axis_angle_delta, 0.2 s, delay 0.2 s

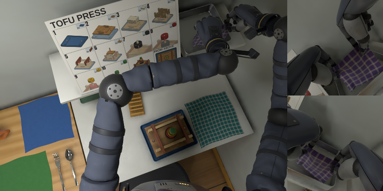R 672 -189 497, 13 25 -96, 92 33 21, 0, tips 15 41 123, 16 56 125, 7 45 66, -10 42 59, -22 41 53. L 650 -104 496, 45 10 -89, -89 -7 -45, 0, tips 15 -39 123, 16 -54 124, 7 -45 62, -10 -43 56, -22 -42 51. Base. Camera 190 105 1180, 30 0 -96, 3 -100 1

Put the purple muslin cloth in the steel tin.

right position: 1.9 0.5 -1.8; thumb: 0.0 0.3 -0.1; index: 0.0 -0.3 -0.1; middle: 0.0 0.0 0.0; little: 0.0 0.0 0.0
left position: 1.8 0.5 -1.8; rotation: -0.42 -0.73 0.54 0.1; thumb: 0.1 -0.8 -0.3; index: 0.1 0.9 -0.3; middle: 0.0 0.1 0.0; ring: 0.0 0.0 0.0; little: 0.0 0.0 0.0
base: 0.0 0.0 0.0
